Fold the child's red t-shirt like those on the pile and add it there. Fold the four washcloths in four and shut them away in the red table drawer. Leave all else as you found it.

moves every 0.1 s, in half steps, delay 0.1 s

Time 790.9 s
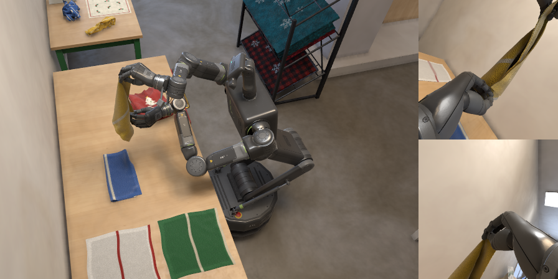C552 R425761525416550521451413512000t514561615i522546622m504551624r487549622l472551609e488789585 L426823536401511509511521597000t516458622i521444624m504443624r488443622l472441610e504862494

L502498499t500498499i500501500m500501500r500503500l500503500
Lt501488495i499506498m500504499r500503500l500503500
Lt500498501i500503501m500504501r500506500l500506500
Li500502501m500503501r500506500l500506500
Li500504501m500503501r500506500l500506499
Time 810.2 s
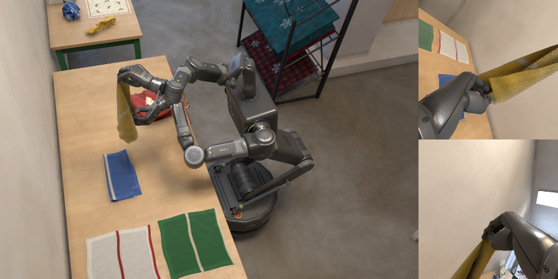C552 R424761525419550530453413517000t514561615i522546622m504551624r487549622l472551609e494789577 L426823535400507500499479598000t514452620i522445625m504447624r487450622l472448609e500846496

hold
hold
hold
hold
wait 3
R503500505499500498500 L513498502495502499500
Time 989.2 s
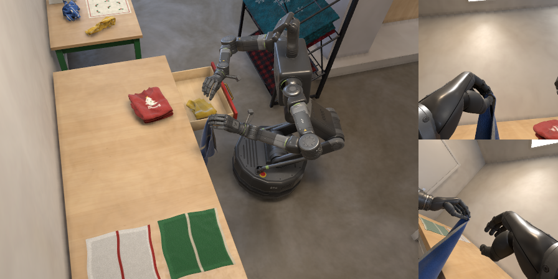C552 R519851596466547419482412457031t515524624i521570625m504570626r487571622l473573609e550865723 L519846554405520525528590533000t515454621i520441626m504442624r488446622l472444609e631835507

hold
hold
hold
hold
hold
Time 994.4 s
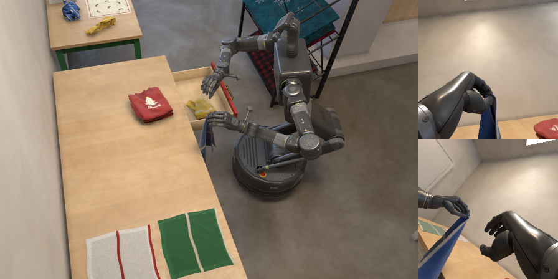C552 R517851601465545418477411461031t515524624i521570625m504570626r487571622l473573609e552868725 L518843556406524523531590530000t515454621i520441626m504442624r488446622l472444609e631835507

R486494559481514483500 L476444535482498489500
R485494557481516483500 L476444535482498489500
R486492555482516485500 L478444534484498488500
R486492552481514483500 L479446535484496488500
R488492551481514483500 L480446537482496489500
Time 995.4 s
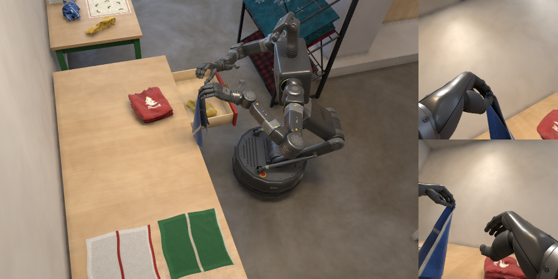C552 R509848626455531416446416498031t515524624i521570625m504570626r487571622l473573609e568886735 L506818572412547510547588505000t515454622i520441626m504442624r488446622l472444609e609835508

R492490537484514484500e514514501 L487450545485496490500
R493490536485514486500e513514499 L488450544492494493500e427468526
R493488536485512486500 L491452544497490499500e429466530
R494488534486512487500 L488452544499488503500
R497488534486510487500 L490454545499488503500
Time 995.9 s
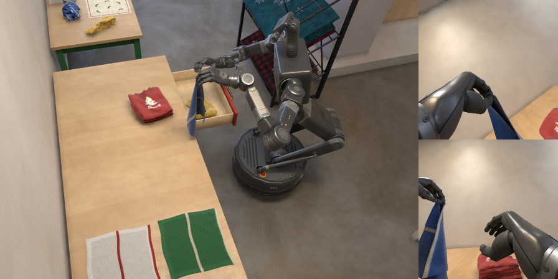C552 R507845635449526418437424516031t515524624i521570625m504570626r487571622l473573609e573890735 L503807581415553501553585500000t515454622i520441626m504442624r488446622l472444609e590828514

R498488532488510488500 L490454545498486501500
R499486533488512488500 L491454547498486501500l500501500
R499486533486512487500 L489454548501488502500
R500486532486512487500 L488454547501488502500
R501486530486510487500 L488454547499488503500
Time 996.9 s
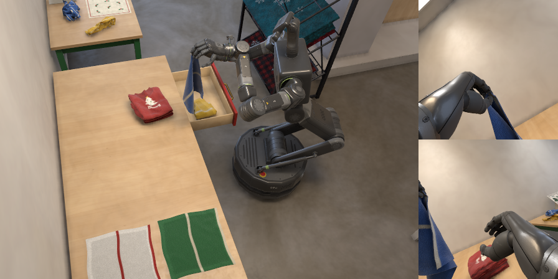C552 R505840650439520424428445543031t515524624i521570625m504570626r487571622l473573609e576894733 L496786603416551482550586510000t515454622i520441626m504442624r488446622l472445609e562809540

R507484524486510487500 L488458551501488502500
R508482521487510489500 L490458550499488503500
R509482520488512488500 L488458551498488501500
R510482517488512488500 L488460547498488501500
R508484514489510490500 L489466541501490502500e492472558
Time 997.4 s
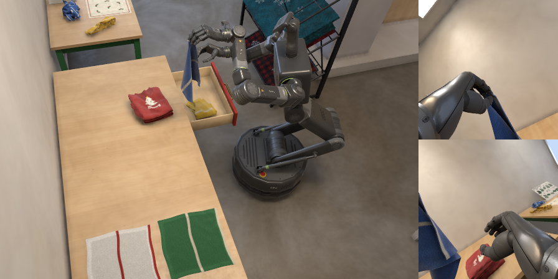C552 R506836657433518428428460557031t515524624i521570625m504570626r487571622l473573609e573894728 L492775616418551473548586515000t515454622i520441626m504442624r488446622l472445609e555799561

R507488508492506493500 L492474530501494502500e497476543
R504492502495504496500 L497484515501496502500
hold
hold
R502498499
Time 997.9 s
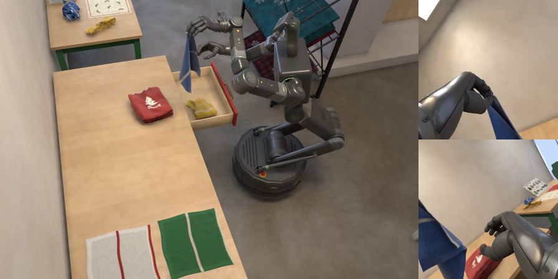C552 R507834658431517430429467562031t515524624i521570625m504570626r487571622l473573609e572894726 L490771621419550469547587518000t515454622i520441626m504442624r488446622l472445609e555796567

hold
hold
hold
R503498498 L503498498
hold
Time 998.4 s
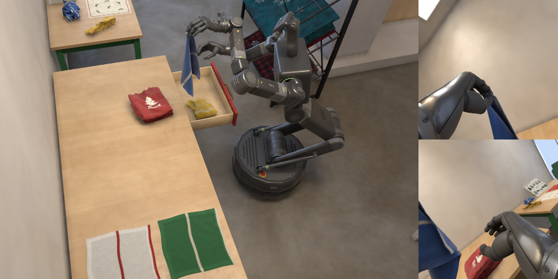C552 R507834658431517430429466562031t515524624i521570625m504570626r487571622l473573609e572894726 L490771621419550469547587518000t515454622i520441626m504442624r488446622l472445609e555796567

hold
hold
hold
hold
hold
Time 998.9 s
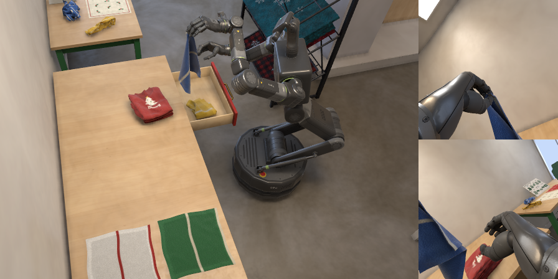C552 R507834658431517430429466562031t515524624i521570625m504570626r487571622l473573609e572894726 L490771621419550469547587518000t515454622i520441626m504442624r488446622l472445609e555796567

hold
hold
hold
hold
hold
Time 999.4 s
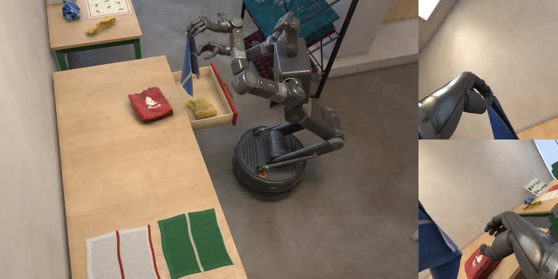C552 R507834658431517430429466562031t515524624i521570625m504570626r487571622l473573609e572894726 L490771621419550469547587518000t515454622i520441626m504442624r488446622l472445609e555796567

hold
hold
hold
hold
hold
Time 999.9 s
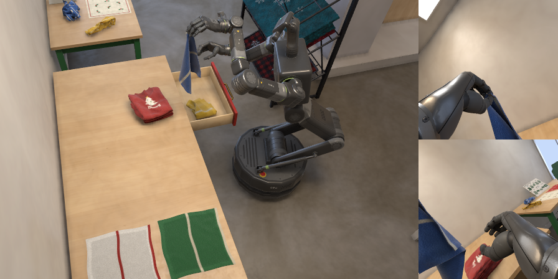C552 R507834658431517430429466562031t515524624i521570625m504570626r487571622l473573609e572894726 L490771621419550469547587518000t515454622i520441626m504442624r488446622l472445609e555796567

hold
hold
hold
hold
hold
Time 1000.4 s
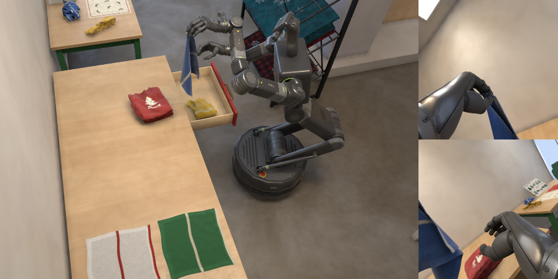C552 R507834658431517430429466562031t515524624i521570625m504570626r487571622l473573609e572894726 L490771621419550469547587518000t515454622i520441626m504442624r488446622l472445609e555796567

hold
hold
hold
hold
hold
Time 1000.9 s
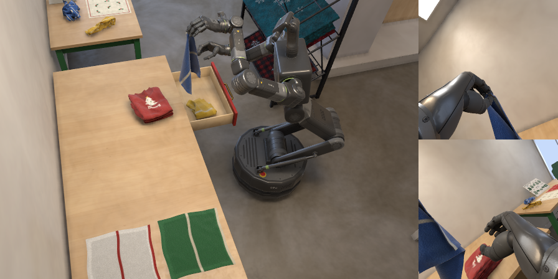C552 R507834658431517430429466562031t515524624i521570625m504570626r487571622l473573609e572894726 L490771621419550469547587518000t515454622i520441626m504442624r488446622l472445609e555796567

hold
hold
hold
hold
hold
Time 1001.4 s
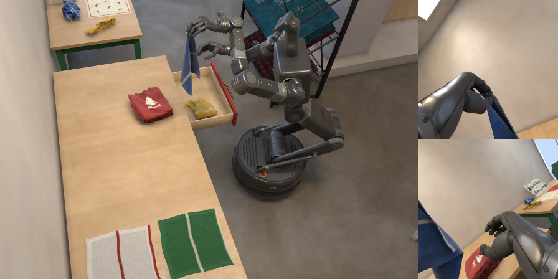C552 R507834658431517430429466562031t515524624i521570625m504570626r487571622l473573609e572894726 L490771621419550469547587518000t515454622i520441626m504442624r488446622l472445609e555796567

hold
hold
hold
hold
hold
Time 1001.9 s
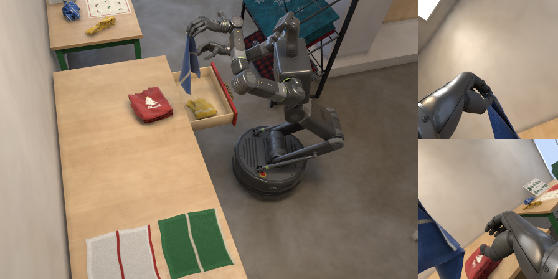C552 R507834658431517430429466562031t515524624i521570625m504570626r487571622l473573609e572894726 L490771621419550469547587518000t515454622i520441626m504442624r488446622l472445609e555796567

hold
hold
hold
hold
hold
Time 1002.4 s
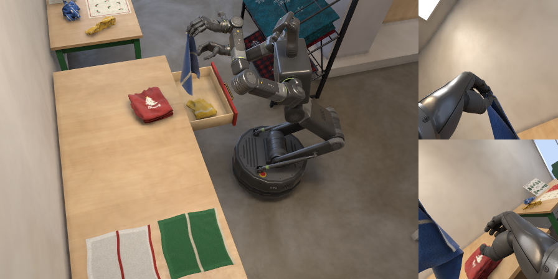C552 R507834658431517430429466562031t515524624i521570625m504570626r487571622l473573609e572894726 L490771621419550469547587518000t515454622i520441626m504442624r488446622l472445609e555796567

hold
hold
hold
hold
hold
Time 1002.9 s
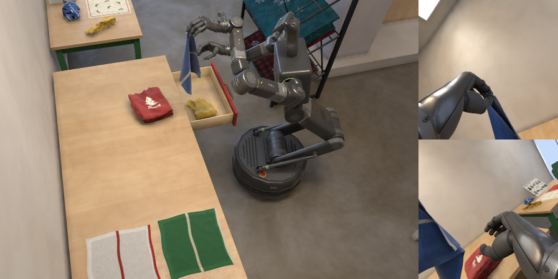C552 R507834658431517430429466562031t515524624i521570625m504570626r487571622l473573609e572894726 L490771621419550469547587518000t515454622i520441626m504442624r488446622l472445609e555796567

hold
hold
hold
hold
R502496492497502499500 L502498499500498500500
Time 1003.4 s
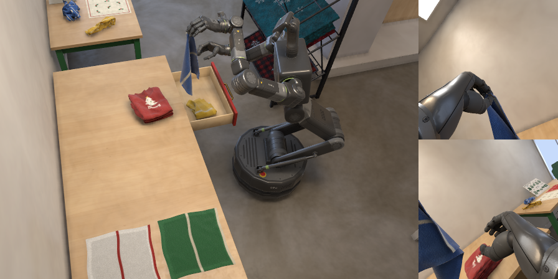C552 R507834658431517430429466562031t515524624i521570625m504570626r487571622l473573609e572894726 L490771621419550469547587518000t515454622i520441626m504442624r488446622l472445609e555796567

R501494486496506498500 L502498499500494500500
R499492475494510497500 L503498501500490500500
R500490468492514498500r500499500l500499500e477500441 L503496501500488500500
R499488463489514497500e470490445 L504498502500486500500
R499488463491514496500m500499500e465476456 L501498502500486500500
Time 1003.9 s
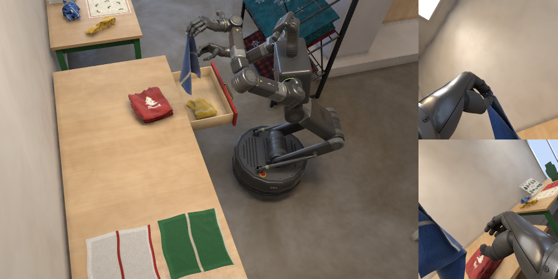C552 R507833654427516433432470567031t515524624i521570625m504570626r487571622l473573609e569895717 L490771621421550465546587521000t515454622i520441626m504442624r488446622l472445609e554795570

R498488464491514496500t500501500i500499500e463468464 L502498503500484500500
R498490464491516496500e464466463 L502496503500484500500
R499490463489516497500t501504500i499498500m500499500e472474452 L504496502500486500500
R500488465489514497500t500501500i500499500r500499500e480484442 L503498501498486501500
R499488463491514496500t500503500i500498500m500498500e486488436 L500498500498486501500
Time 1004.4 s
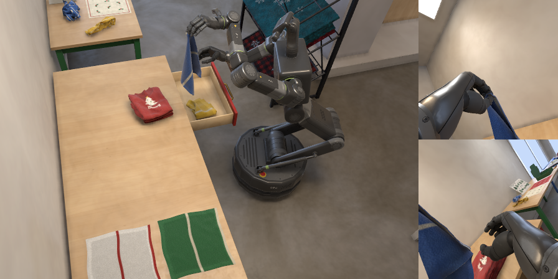C552 R505830645419512443442479579028t515526624i521568625m504569626r487570622l473572609e560888703 L490771621426550455543586527000t515454622i520441625m504442624r488446622l472445609e554793577

R499488466491514496500t500499500i500501500m500500499e490486439 L501498502500486500500
R499490470492512498500i500501500m500501500e489482453 L501496502500488500500
R501494478495510499500i500501500m500501500e489482474 L504498502500492500500
Re491486489 L503498501
R502496496 L503498501500498500500
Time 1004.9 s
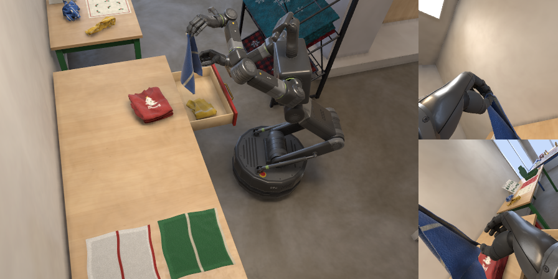C552 R505828638414511451450486585028t515525624i521569625m504569625r487569622l473572609e558884693 L490771621431550447540587530000t515454622i520441625m504442624r488446622l472445609e554792581

L503498501
hold
hold
hold
hold
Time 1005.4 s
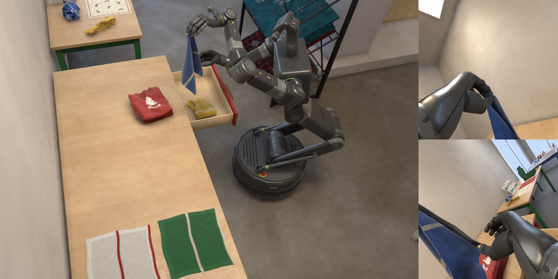C552 R505828638414511451450486585028t515525624i521569625m504569625r487569622l473572609e557884693 L490771621432550447540586531000t515454622i520441625m504442624r488446622l472445609e554792582

hold
hold
hold
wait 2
R496498498e496494505
R491500496e491488508
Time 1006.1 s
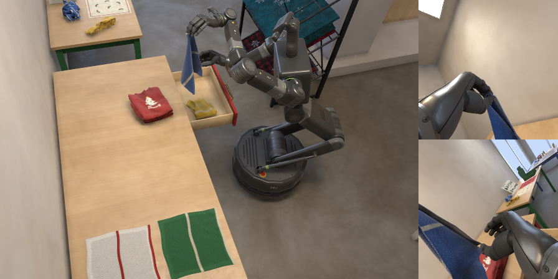C552 R505828638414511451450486585028t515525624i521569625m504569625r487569622l473572609e557884693 L490771621432550447540587530000t515454622i520441625m504442624r488446622l472445609e554792582

R482500492e485482511
R477500493e487482510
R473498490e491484505
R476498491e496490500
R476500491e496494498 L503498501
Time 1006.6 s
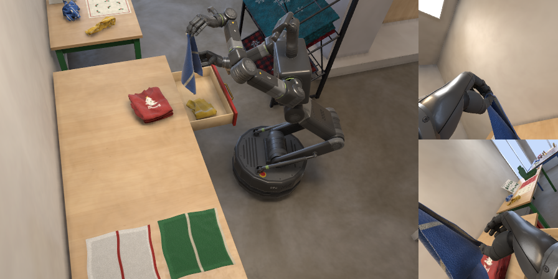C552 R500829636414511451450486585028t515525624i521569625m504569625r487569622l473572609e555880695 L490771621432550447540586531000t515454622i520441625m504442624r488446622l472445609e554792582

R474500492e495496496
R473498493e495494496
R473498493e496494498
R481498495e498494497
R486500496e499496498
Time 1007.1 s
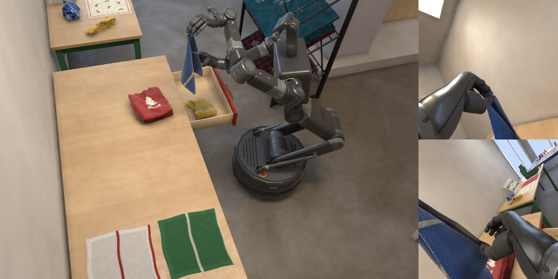C552 R492829634414511451450486585028t515525624i521569625m504569625r487569622l473572609e554879694 L490771621432550447540586531000t515454622i520441625m504442624r488446622l472445609e554792582

R493498500
hold
hold
R503498501
hold
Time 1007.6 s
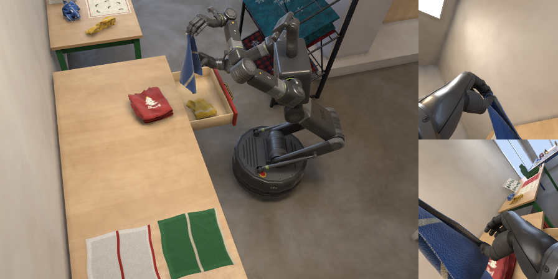C552 R490829634414511451450486585028t515525624i521569625m504569625r487569622l473572609e554878695 L490771621432550447540586530000t515454622i520441625m504442624r488446622l472445609e554792582

hold
hold
hold
hold
hold
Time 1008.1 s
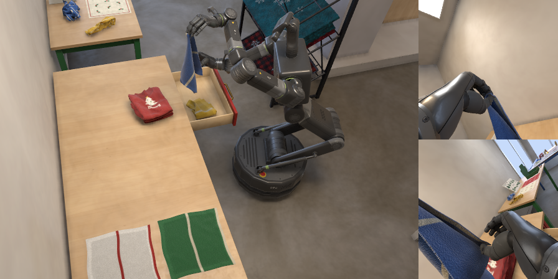C552 R490829633414511451450486585028t515525624i521569625m504569625r487569622l473572609e554878695 L490771621432550447540586531000t515454622i520441625m504442624r488446622l472445609e554792582

hold
hold
hold
hold
hold
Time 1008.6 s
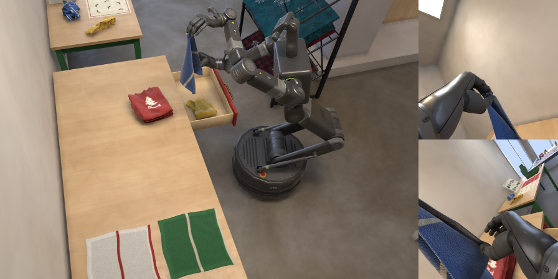C552 R490829633414511451450486585028t515525624i521569625m504569625r487569622l473572609e554878694 L490771621432550447540586531000t515454622i520441625m504442624r488446622l472445609e554792582

hold
R503498498t500502500i500497500m500497500r500498500l499497500e497494502
R502498496t500503500i500498500m500499500r500494500l499494500e493490504
R502498496t500501500i500498500m500498500r500498500l500499500e493490504
R502498496t500503500i500495500m500495500r500495500l500495500
R502498496t500503500
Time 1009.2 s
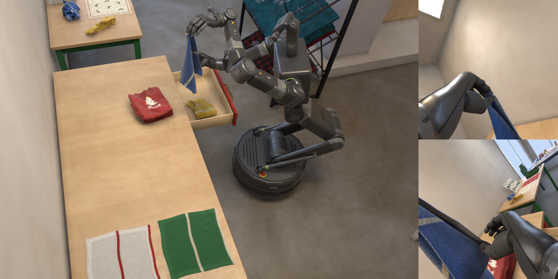C552 R490829633414511451450486585024t515527624i521566625m504567625r487565622l472568609e553877695 L490771621432550447540586531000t515454622i520441625m504442624r488446622l472445609e554792582

R502498496i500495500m500495500r500495500l500495500
Rt500503500i500496500m500496500l500496500
R503498498t500503500
Rt500503500i500496500m500496500r500497500l500496500
Rt500503500
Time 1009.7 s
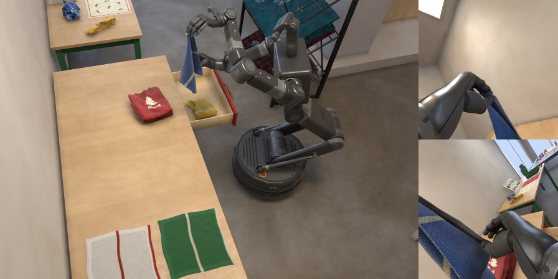C552 R491829632414511451450486585013t515532624i521560626m504560625r487560622l472562609e553877694 L490771621432550447540586531000t515454622i520441625m504442624r488446622l472445609e554792582

R502498499t500504501
hold
Rt500505499i500496499m500498499r500494500l500494500
Rt500502500i500499500m500499500r500499500l500498500
Rt500504500i500497500m500497500r500498500l500497500
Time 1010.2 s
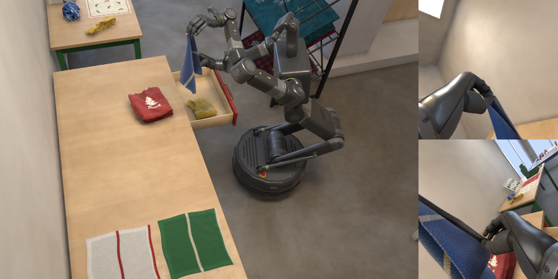C552 R491829632414511451450486585003t515538624i521555625m504556625r487555622l472556610e553877694 L490771621432550447540586530000t515454622i520441625m504442624r488446622l472445609e554792582

Rt500504500i500496500m500496500r500494500l500494500e496494505
Rt500505500i500495500m500495500r500494500l500494500e493488508
R503498501t500506499i500494499m500495500r500494500l500494499
Rt500507499i500493498m500495500r500496499
Rt500506499i500495498l500499500
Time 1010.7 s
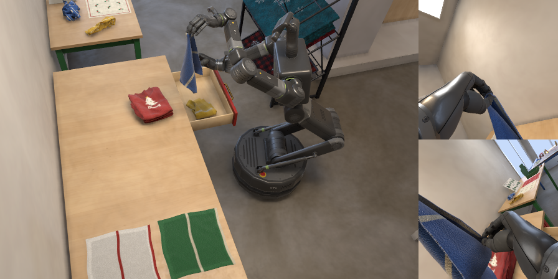C552 R491829632414511451450486585000t515539625i522553626m504551626r487549622l472549609e552875695 L490771621432550447540587530000t515454622i520441625m504442624r488446622l472445609e554792582

Rt500512496i499493497m500498498
Rt501520492i498489496m501495497
Rt502526489i498485494m501494496
hold
hold
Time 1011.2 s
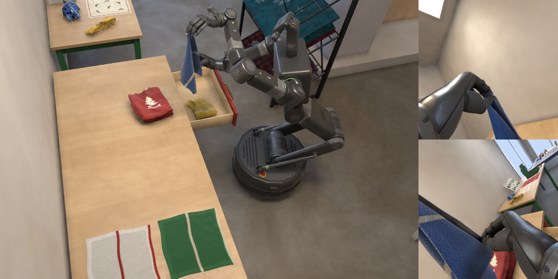C552 R491829632414511451450486585000t515543625i523551626m504551625r487547621l472549609e552875695 L490771621432550447540586530000t515454622i520441625m504442624r488446622l472445609e554792582

Rt502522490i496487495
hold
hold
Rm500493497
hold
hold
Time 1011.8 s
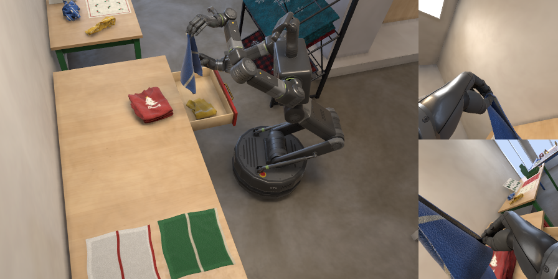C552 R491829632414511451450486585000t515544624i523550626m504550625r487547621l472549609e552875695 L490771621432550447540586531000t515454622i520441625m504442624r488446622l472445609e554792582

Ri497487494
hold
Rt502521491i497487494m501495497r500501500
Rt502513495i498492497m501498499r500504501l500503500
R502498503t501502499i499498499m501502500r500506501l499505500
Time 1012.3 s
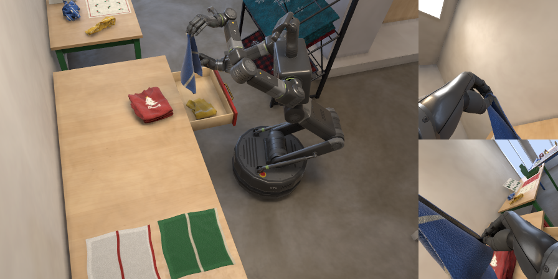C552 R491829632414511451450486585000t515545624i522551626m503550625r487547621l472549609e552875695 L490771621432550447540586531000t515454622i520441625m504442624r488446622l472445609e554792582

Rt500490500i500509500m501510500r500510500l500512500
R500498504t500495500i499503499m501504500r500505500l500505500
Rt501490500i499507499m501508500r500508500l500507500
R502498503t501492500i499506499m500506500r500507500l500506500
Rt500494500i500506500
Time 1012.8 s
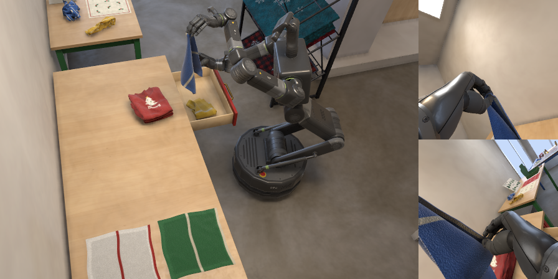C552 R490829632414511451450486585007t515536624i521558625m505558625r487558622l472560609e552876696 L490771621432550447540586531000t515454622i520441625m504442624r488446622l472445609e554792582

hold
hold
Rt500497500i500503500m500503500r500503500l500503500
hold
R501498502t500496500i500504500m500504500r500504500l500504500
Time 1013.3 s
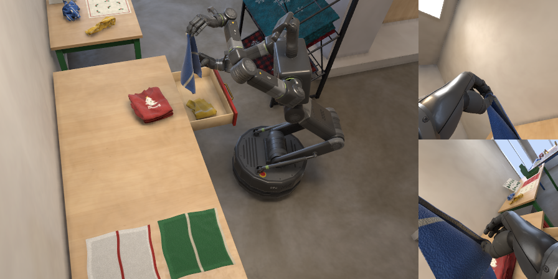C552 R491829633414511451450486585018t515530624i521564625m504564625r487564622l472566609e552876696 L490771621432550447540586531000t515454622i520441625m504442624r488446622l472445609e554792582

Rt500497500m500503500r500503500l500504500
hold
Ri500501500
R502498499
R499498498
R494500497
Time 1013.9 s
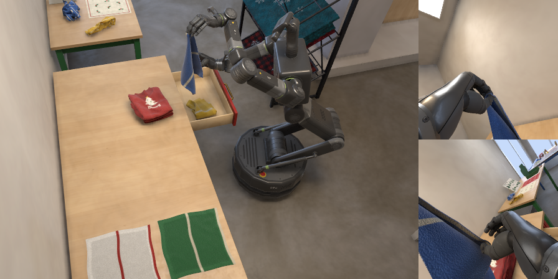C552 R490830632414511451450486585025t515527624i521567625m504567625r487567622l472570609e552876696 L490771621432550447540586530000t515454622i520441625m504442624r488446622l472445609e554792582

R488500495
R488500495
R492498498
hold
hold
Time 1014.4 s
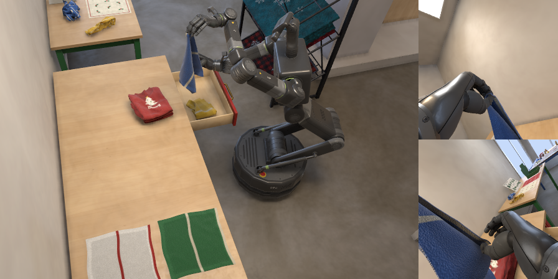C552 R487830632414511451450486585025t515527624i521567625m504567625r487567622l472570609e552875695 L490771621432550447540586531000t515454622i520441625m504442624r488446622l472445609e554792582

hold
hold
hold
hold
hold
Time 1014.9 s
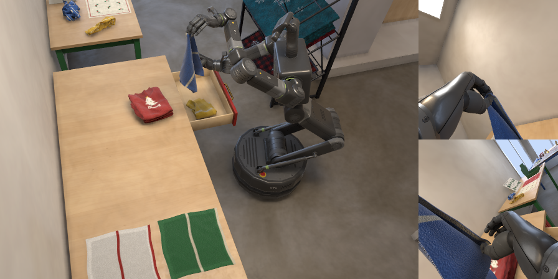C552 R487830632414511451450486585025t515527624i521567625m504567625r487567622l472570609e552875695 L490771621432550447540586531000t515454622i520441625m504442624r488446622l472445609e554792582

hold
hold
hold
hold
hold
